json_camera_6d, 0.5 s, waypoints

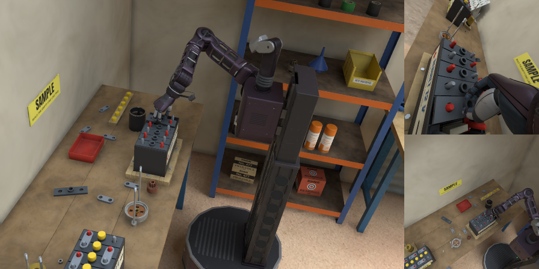R -171 -68 1803, -17 67 72, -74 40 -54, 16, tips 12 24 104, 20 50 105, 6 54 105, -9 36 47, -18 35 43. Base. Camera 2011, 13 -79 -59
{"arm": {"position": [-0.171, -0.068, 1.803], "rotation": [0.652, 0.624, -0.430, -0.739, 0.397, -0.544], "gripper": 0.016, "thumb": [0.012, 0.024, 0.104], "index": [0.020, 0.050, 0.105], "middle": [0.006, 0.054, 0.105], "ring": [-0.009, 0.036, 0.047], "little": [-0.018, 0.035, 0.043]}, "base": [0.000, 0.000, 0.000]}

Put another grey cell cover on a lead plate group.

{"arm": {"position": [-0.171, -0.057, 1.808], "rotation": [0.655, 0.613, -0.442, -0.742, 0.411, -0.530], "gripper": 0.000, "thumb": [0.014, 0.043, 0.098], "index": [0.019, 0.044, 0.103], "middle": [0.005, 0.042, 0.100], "ring": [-0.009, 0.036, 0.047], "little": [-0.018, 0.035, 0.043]}, "base": [0.000, 0.000, 0.000]}
